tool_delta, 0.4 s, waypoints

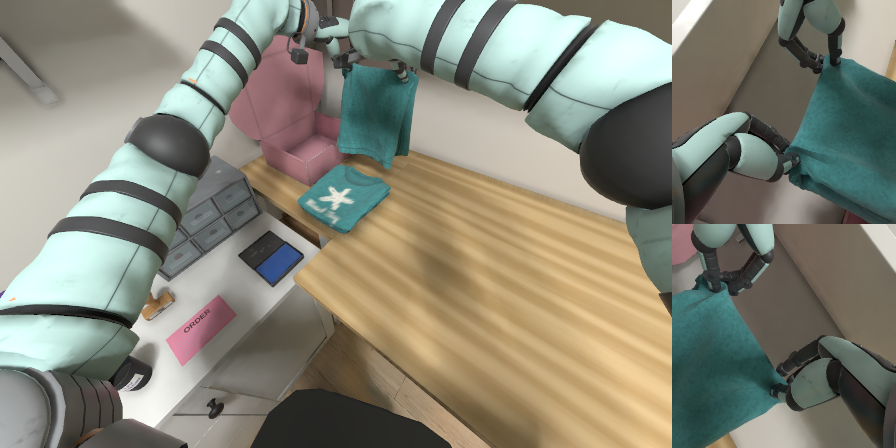R 130 155 514, 32 87 37, 31 -46 83, 1, tips 11 35 103, 19 49 106, 0 48 106. L 20 153 600, 28 87 41, -85 42 -32, 0, tips 19 -39 102, 18 -51 106, 4 -36 100. Base. Camera 441, -4 76 65, 100 5 0

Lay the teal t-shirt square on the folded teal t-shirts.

R509480551500500500499t506530482i497475487m504486493 L511520551t499474484i498526487m500502498 B500500500
